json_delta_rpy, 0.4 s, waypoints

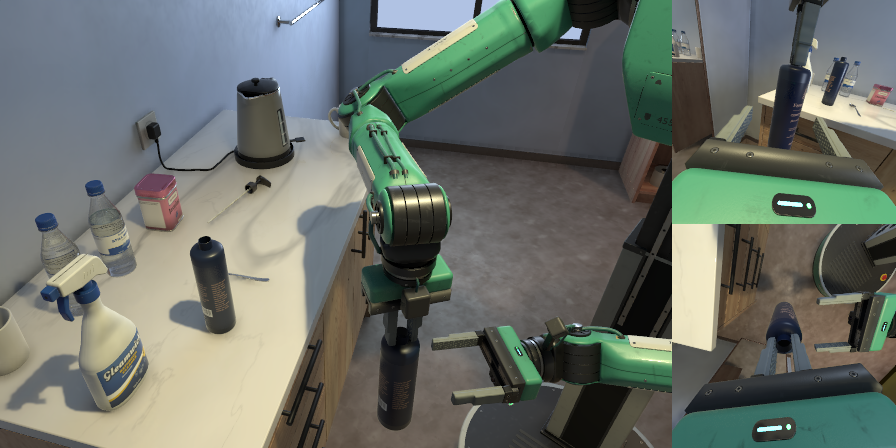R 536 -230 309, -1 0 -100, -84 54 1, 22. L 481 -173 226, 78 -63 1, -63 -78 0, 90. Camera 951 36 850, -59 -56 -58, -69 73 0

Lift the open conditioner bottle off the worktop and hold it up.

{"right": {"position": {"x": -0.1, "y": -0.5, "z": 1.2}, "rotation": {"roll": -0.1, "pitch": 0.2, "yaw": -0.3}, "grip": 0.15}, "left": {"position": {"x": 34.1, "y": -38.1, "z": -4.6}, "rotation": {"roll": -0.2, "pitch": -0.6, "yaw": 0.0}}}
